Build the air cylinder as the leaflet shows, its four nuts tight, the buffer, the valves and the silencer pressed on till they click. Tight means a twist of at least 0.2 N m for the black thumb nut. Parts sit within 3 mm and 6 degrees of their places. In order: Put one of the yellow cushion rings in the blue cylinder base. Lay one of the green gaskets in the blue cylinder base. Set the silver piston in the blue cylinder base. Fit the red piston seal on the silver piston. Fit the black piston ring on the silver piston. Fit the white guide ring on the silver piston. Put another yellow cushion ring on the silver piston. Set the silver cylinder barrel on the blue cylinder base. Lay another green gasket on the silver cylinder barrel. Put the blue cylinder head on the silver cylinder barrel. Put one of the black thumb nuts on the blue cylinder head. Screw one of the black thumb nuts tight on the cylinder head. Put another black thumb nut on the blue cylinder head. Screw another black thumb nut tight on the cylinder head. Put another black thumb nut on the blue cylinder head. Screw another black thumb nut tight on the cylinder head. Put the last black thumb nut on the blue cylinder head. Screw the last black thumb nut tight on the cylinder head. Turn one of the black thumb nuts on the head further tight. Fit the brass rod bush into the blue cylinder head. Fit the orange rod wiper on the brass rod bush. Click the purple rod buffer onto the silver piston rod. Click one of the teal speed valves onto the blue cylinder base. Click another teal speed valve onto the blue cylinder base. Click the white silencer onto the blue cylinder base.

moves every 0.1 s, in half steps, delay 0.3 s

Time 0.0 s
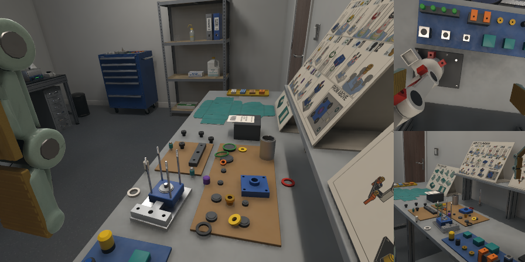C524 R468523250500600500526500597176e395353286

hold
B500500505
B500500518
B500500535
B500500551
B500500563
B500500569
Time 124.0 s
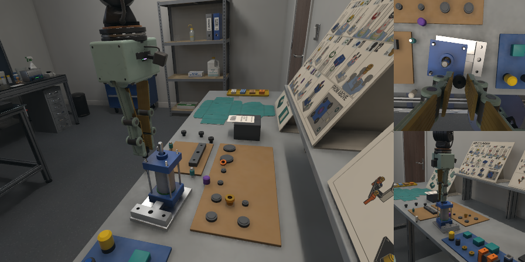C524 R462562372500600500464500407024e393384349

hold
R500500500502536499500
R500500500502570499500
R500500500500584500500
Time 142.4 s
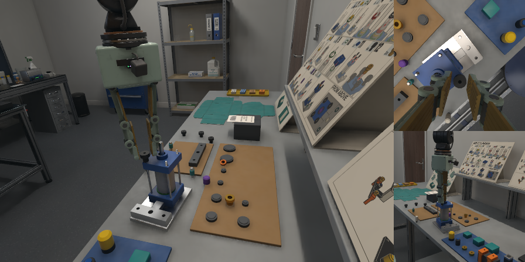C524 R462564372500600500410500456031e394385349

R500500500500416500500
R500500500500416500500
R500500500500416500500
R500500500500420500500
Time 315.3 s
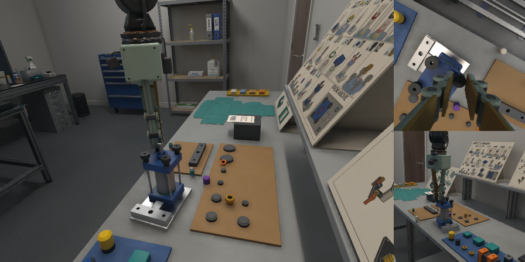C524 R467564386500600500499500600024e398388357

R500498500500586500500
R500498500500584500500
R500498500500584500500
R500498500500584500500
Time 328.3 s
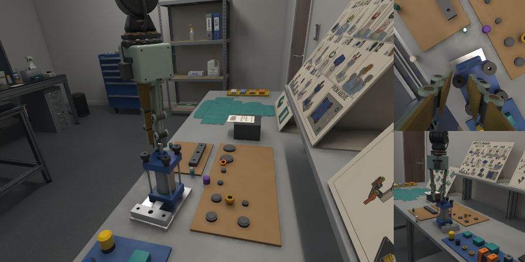C524 R467565385500600500560500420031e399389357

R500480500
R500458500
R497434497500492500500
R495430489500484500500
R488448468500476500500
R481480449500470500500
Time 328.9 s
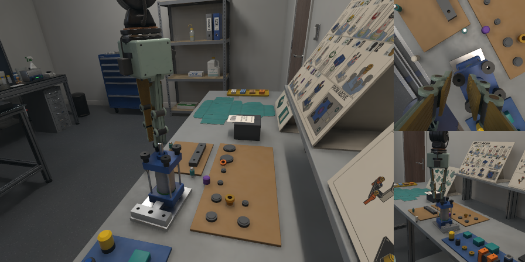C524 R467562385500600500560500420031e396387356

R477518440501464502500
R477540444498464501500
R484544464498472501500
R493536485498482501500
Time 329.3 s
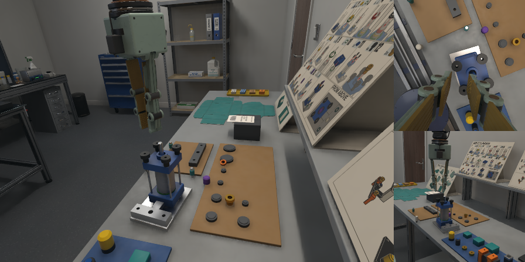C524 R465550380501600500572500430031e387382350

R498518496
hold
R500500500
hold
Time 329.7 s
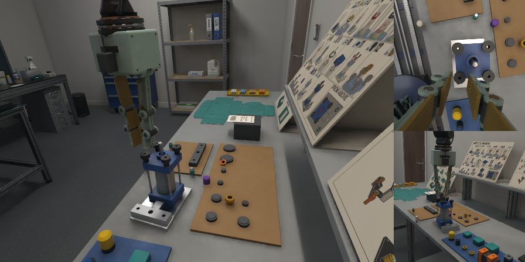C524 R462558372500600501584500446031e390383348

hold
hold
R498502501500464500500
R498502501500430500500
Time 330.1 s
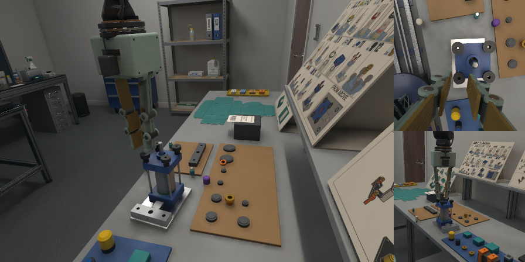C524 R462559372500600500585500447031e391383348

R498504501500414500500
R500502500500414500500
R500504500500414500500
R500502500500414500500
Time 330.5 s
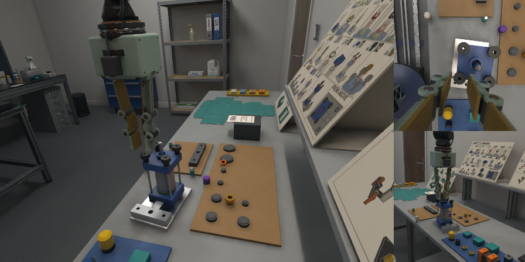C524 R462559372500600500595500469031e391383348

R500504500500414500500
R500502500500414500500
R500502500500414500500
R500502500500414500500
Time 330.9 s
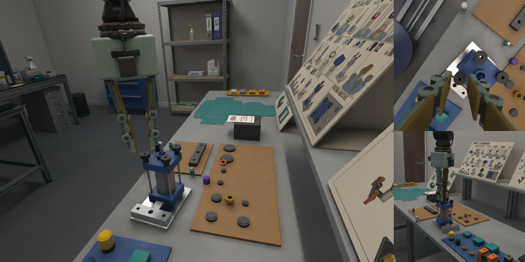C524 R462560372500600500595500531031e391383348

R500502500500416500500
R500504500500416500500
R500502500500416500500
R502502499500414500500
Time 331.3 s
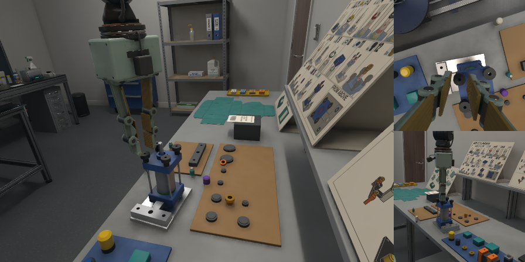C524 R462561372500600500559500581031e392384349

R500502500500414500500
R500504500502414499500
R500504500502416499500
R500502500499414498500
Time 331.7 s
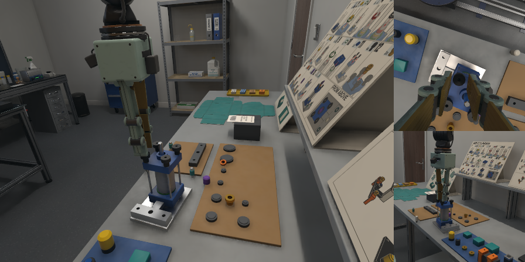C524 R462561372500600500501500600031e392384349

R500502500499414498500
R500502500500416500500
R499502498500416500500
R500504500500414500500
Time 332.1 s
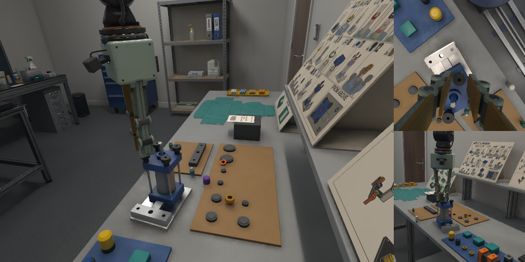C524 R462562372500600500442500581031e393384349

R498502501500414500500
R500504500500414500500
R500502500500416500500
R500502500499416498500
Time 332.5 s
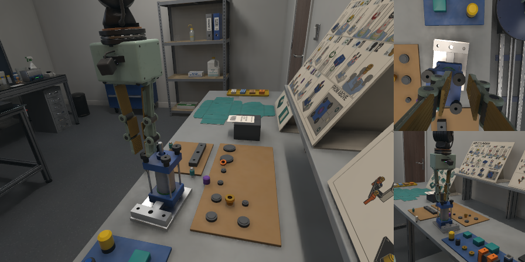C524 R462562372500600500405500532031e393384349

R500502500500414500500
R500502500500414500500
R502504499500414500500
R500504500500416500500
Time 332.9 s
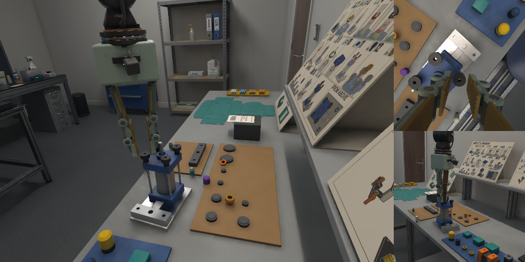C524 R462563372500600500404500471031e393384349

R500502500500416500500
R500502500500414500500
R500502500500414500500
R500504500500414500500
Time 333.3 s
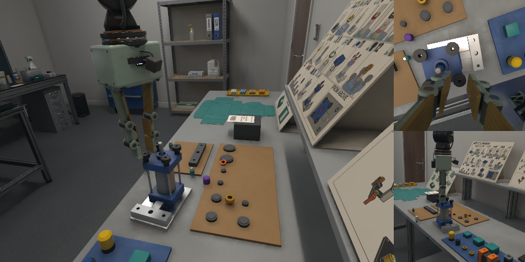C524 R462563372500600500439500420031e394385349

R500504500500434500500
R500502500500466500500
R500500500500492500483
hold
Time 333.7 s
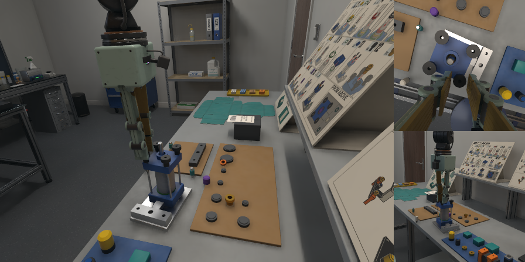C524 R462564372500600500498500400031e394385349

hold
hold
hold
hold
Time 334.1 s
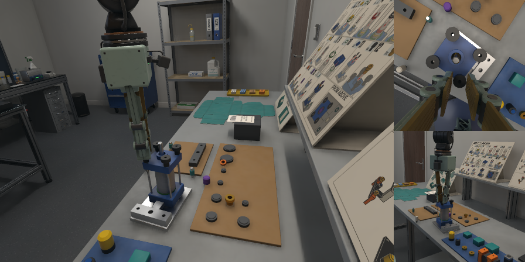C524 R462564372500600500513500401025e395385350

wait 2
R500500500500534500500
R500500500500568500500
R500500500500584500500
R500502500500584500500
R500502500500584500500
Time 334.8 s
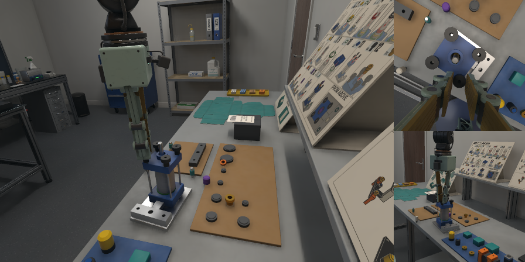C524 R462564372500600500511500401024e395385349

R500502500500584500500
R500502500500582500500
R500504500500582500500
R500504500500584500500
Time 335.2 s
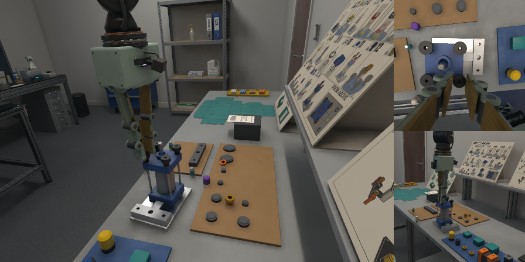C524 R462564372500600500446500416024e395385349

R500504500500584500500
R500504500500584500500
R500506500500584500500
R500506500500584500500
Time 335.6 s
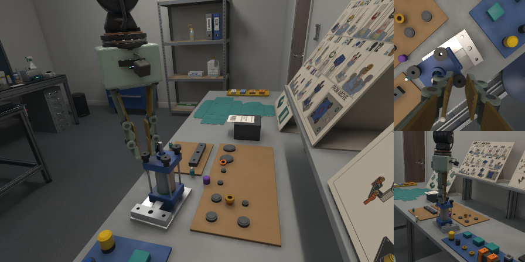C524 R462564372500600500407500462024e395385349

R500506500500584500500
R500506500500582500500
R500506500500582500500
R500506500500584500500
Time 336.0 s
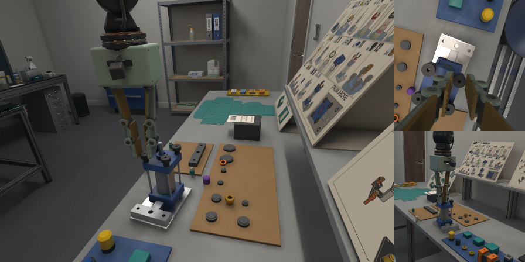C524 R462564372500600500403500523024e395385349

R500506500500584500500
R500506500500584500500
R500506500500584500500
R500506500500584500500
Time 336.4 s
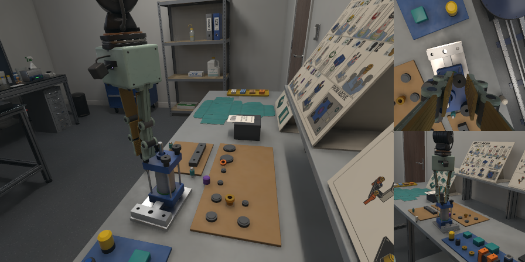C524 R462564372500600500433500574024e395385349

R500506500500584500500
R500506500500584500500
R500504500500586500500
R500504500503586501500
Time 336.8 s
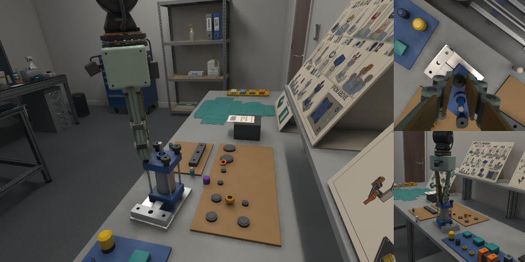C524 R462564372500600500487500599024e394385350

R500504500502584499500
R500502500500584500500
R500502500498586501500
R500502500500586500500
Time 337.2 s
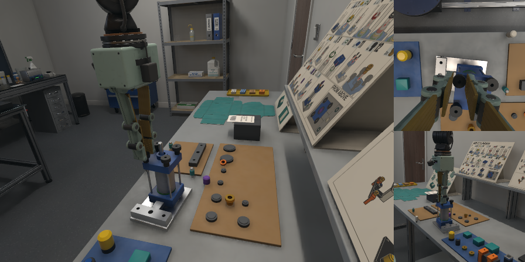C524 R462565372500600500547500588024e395385350

R500502500502586499500
R500502500502584499500
R500502500500586500500
R500502500501586502500
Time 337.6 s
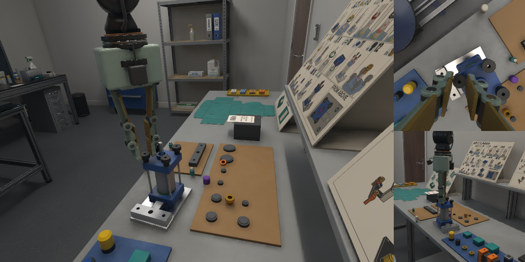C524 R462565372500600500589500546024e395385350

R500502500500586500500
R500502500500578500500
R500500500500550500500
R500500500500520500500
